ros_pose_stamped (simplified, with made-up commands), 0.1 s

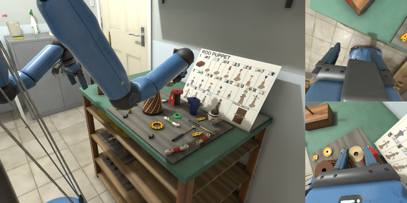R 650 -183 143, 44 54 -72, 78 -63 0, 45. L 424 231 108, 25 -3 -97, -9 -100 0, 94. Base. Camera -197 -653 520, 74 50 -45, 56 -83 0
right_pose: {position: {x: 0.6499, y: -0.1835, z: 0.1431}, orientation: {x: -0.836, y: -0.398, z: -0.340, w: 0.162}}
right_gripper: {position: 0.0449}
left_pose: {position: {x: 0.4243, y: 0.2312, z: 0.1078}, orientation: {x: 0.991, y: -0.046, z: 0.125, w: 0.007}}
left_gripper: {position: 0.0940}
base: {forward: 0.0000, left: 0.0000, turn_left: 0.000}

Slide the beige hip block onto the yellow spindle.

right_pose: {position: {x: 0.6490, y: -0.1531, z: 0.1639}, orientation: {x: -0.831, y: -0.410, z: -0.338, w: 0.167}}
right_gripper: {position: 0.0350}
left_pose: {position: {x: 0.4247, y: 0.2323, z: 0.1074}, orientation: {x: 0.991, y: -0.046, z: 0.125, w: 0.007}}
base: {forward: -0.0001, left: -0.0002, turn_left: 0.000}
